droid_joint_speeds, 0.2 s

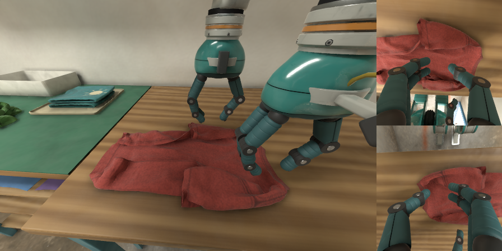R joints 82 52 -77 125 82 -84 -2, 332 -106 99, -1 0 -100, -4 100 0, 35, tips 0 -26 145, 12 25 146, -12 25 146. L joints 89 26 -75 83 -96 86 -13, 456 -23 105, 0 0 -100, 4 -100 0, 35, tips 0 26 145, 12 -25 147, -12 -25 147. Torso joints 484. Base. Head 6 36. Camera 195 9 256, 81 8 -58, 10 -100 0

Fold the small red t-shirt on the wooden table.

[0.06, -0.27, 0.00, -0.09, -0.01, -0.05, 0.18, 0.73, 0.000, 0.000, 0.000, 0.000, 0.000, 0.000, 0.000, 0.000, 0.000, -0.15, 0.50, 0.03, 0.62, 0.00, 0.03, 0.10, 0.73, 0.000, 0.000, 0.000, 0.000, 0.000, 0.000, 0.000, 0.000, 0.000, 0.000, 0.000, 0.000, 0.00, 0.00, 0.00]
